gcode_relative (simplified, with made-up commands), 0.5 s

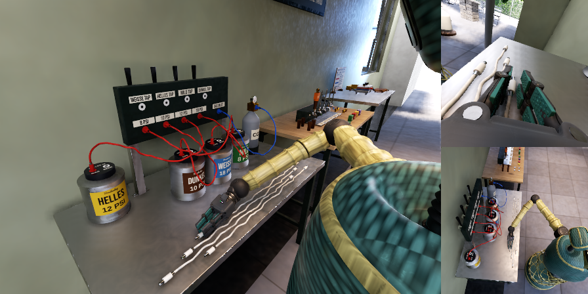R 596 -50 32, -11 95 -30, 99 12 0, 20. Base. Camera 81 315 638, 69 -61 -39, -66 -75 0

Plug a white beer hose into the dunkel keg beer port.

G91 G1 X0.0 Y0.9 Z-3.2 A0.0 B0.0 C0.0 S0.4
